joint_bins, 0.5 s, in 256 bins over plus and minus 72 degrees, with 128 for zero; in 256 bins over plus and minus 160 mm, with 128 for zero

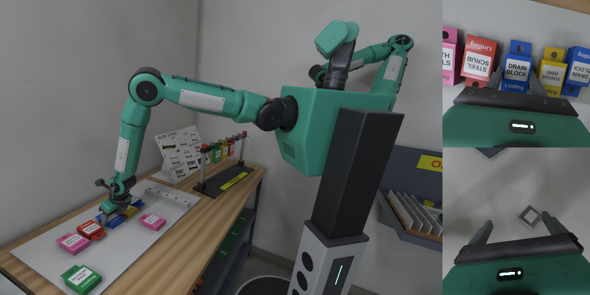R joints 155 34 -121 138 -69 114 -94, 362 -284 552, 25 -78 -57, 25 63 -74, 110. L joints 5 102 -84 89 149 6 171, 189 812 26, 24 31 -92, 78 -63 -1, 56. Torso joints 795. Base. Camera -608 605 608, 91 -27 -31, -25 -96 9

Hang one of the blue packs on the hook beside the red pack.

128 128 128 128 128 128 128 255 126 133 130 133 130 129 127 123 128 128 128 128
